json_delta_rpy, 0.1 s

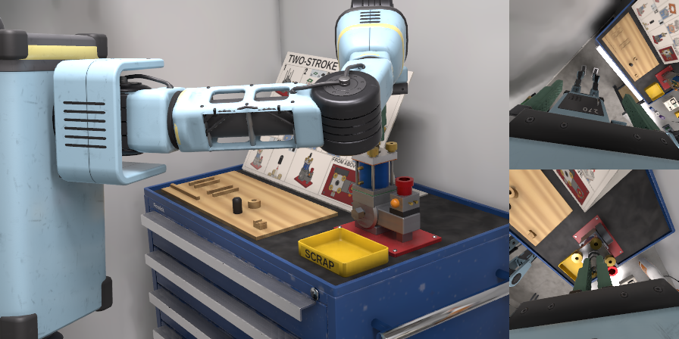R 364 -546 188, 0 0 -100, 51 -86 0, 11. L 361 -11 478, 0 0 -100, 0 -100 0, 110. Base. Camera -997 -889 558, 88 37 -29, 37 -93 -6

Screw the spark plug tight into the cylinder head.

{"right": {"grip": 0.00}}
